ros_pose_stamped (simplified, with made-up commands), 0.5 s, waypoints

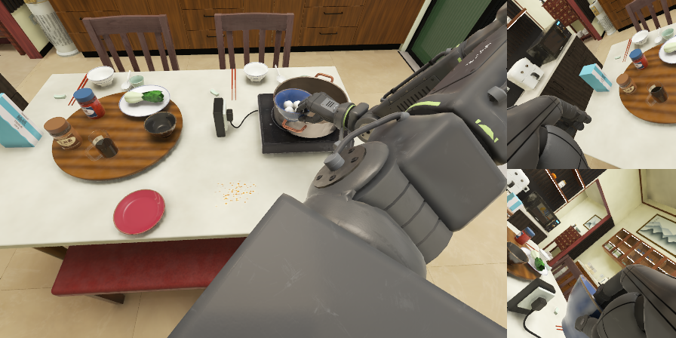R 300 -548 239, 58 -15 -80, 81 -1 59, 0, tips 17 36 103, 18 47 105, 6 40 103, -10 38 101, -22 41 91. L 570 -11 445, 0 0 -100, -100 0 0, 81, tips 13 10 103, 18 -89 104, 3 -90 105, -11 -90 102, -24 -88 86. Camera 97 -61 688, 36 -47 -81, -80 -60 0
right_pose: {position: {x: 0.3000, y: -0.5479, z: 0.2387}, orientation: {x: 0.689, y: 0.651, z: 0.168, w: 0.271}}
right_gripper: {position: 0.0000}
right_thumb: {thumb_x: 0.0172, thumb_y: 0.0361, thumb_z: 0.1026}
right_index: {index_x: 0.0176, index_y: 0.0467, index_z: 0.1050}
right_middle: {middle_x: 0.0056, middle_y: 0.0396, middle_z: 0.1031}
right_ring: {ring_x: -0.0099, ring_y: 0.0385, ring_z: 0.1009}
right_little: {little_x: -0.0223, little_y: 0.0409, little_z: 0.0915}
left_pose: {position: {x: 0.5697, y: -0.0111, z: 0.4454}, orientation: {x: 0.707, y: -0.707, z: -0.001, w: 0.000}}
left_gripper: {position: 0.0806}
left_thumb: {thumb_x: 0.0127, thumb_y: 0.0103, thumb_z: 0.1033}
left_index: {index_x: 0.0177, index_y: -0.0890, index_z: 0.1043}
left_middle: {middle_x: 0.0033, middle_y: -0.0895, middle_z: 0.1053}
left_ring: {ring_x: -0.0105, ring_y: -0.0901, ring_z: 0.1021}
left_little: {little_x: -0.0237, little_y: -0.0879, little_z: 0.0857}

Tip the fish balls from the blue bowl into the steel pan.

right_pose: {position: {x: 0.2997, y: -0.6654, z: 0.2223}, orientation: {x: 0.672, y: 0.647, z: -0.016, w: 0.360}}
right_thumb: {thumb_x: 0.0122, thumb_y: 0.0701, thumb_z: 0.0786}
right_index: {index_x: 0.0152, index_y: 0.0201, index_z: 0.0892}
right_middle: {middle_x: 0.0044, middle_y: 0.0328, middle_z: 0.0990}
right_ring: {ring_x: -0.0089, ring_y: 0.0353, ring_z: 0.0995}
right_little: {little_x: -0.0203, little_y: 0.0399, little_z: 0.0905}
left_pose: {position: {x: 0.5697, y: -0.0108, z: 0.4454}, orientation: {x: 0.707, y: -0.707, z: -0.001, w: 0.000}}
